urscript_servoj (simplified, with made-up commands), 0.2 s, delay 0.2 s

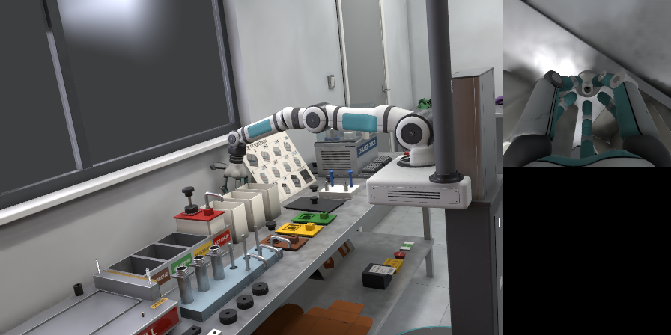R joints 4 75 31 8 64 106, 860 -17 76, 19 12 -97, -36 -91 -18, 37, tips 0 -26 147, 25 -8 147, 15 21 147, -16 21 147, -25 -8 147. Torso joints 633. Base. Camera -364 1504 616, 57 -79 -21, -82 -56 -14
servoj([0.0633, 1.3072, 0.5346, 0.1480, 1.1185, 1.8460])
rq_move(196)
set_thumb([0.000, -0.026, 0.147])
set_index([0.025, -0.008, 0.147])
set_middle([0.015, 0.021, 0.147])
set_ring([-0.016, 0.021, 0.147])
set_little([-0.025, -0.008, 0.147])
set_torso([0.633])
set_base([0.000, 0.000, 0.0000])

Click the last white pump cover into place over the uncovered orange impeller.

servoj([0.0633, 1.3341, 0.5456, 0.1522, 1.0759, 1.8390])
set_index([0.026, -0.008, 0.147])
set_middle([0.016, 0.021, 0.147])
set_ring([-0.015, 0.021, 0.147])
set_little([-0.025, -0.009, 0.147])
set_base([0.000, 0.000, 0.0001])
